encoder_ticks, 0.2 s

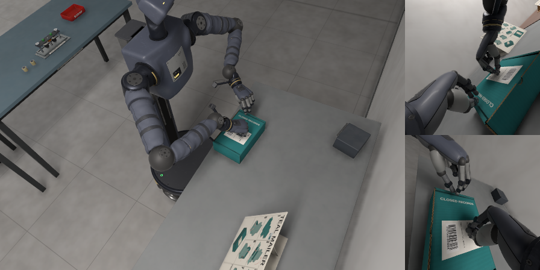R joints 76 41 -105 119 35 -43 52, 446 -31 88, 6 7 -100, 65 76 9, 0, tips 14 45 123, 23 49 125, 5 50 124, -10 43 56, -22 41 51. L joints 24 59 -70 133 -26 -39 75, 419 95 107, 47 -29 -83, -69 47 -55, 1, tips 15 -39 124, 23 -55 125, 6 -55 125, -10 -40 65, -21 -39 59. Torso joints 750. Base. Camera 793 -761 1255, -36 45 -82, 86 50 -10
2911,2511,854,3405,2443,1561,2639,0,14,45,123,23,49,125,5,50,124,-10,43,56,-22,41,51,2320,2720,1252,3561,1751,1606,2901,1,15,-39,124,23,-55,125,6,-55,125,-10,-40,65,-21,-39,59,750,0,0,2048

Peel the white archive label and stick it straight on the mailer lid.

2908,2510,850,3399,2442,1564,2637,0,17,57,118,21,42,122,5,43,122,-10,43,56,-22,41,51,2346,2750,1252,3531,1800,1682,2897,2,15,-38,124,24,-55,126,6,-55,125,-10,-41,65,-21,-40,59,749,0,0,2048
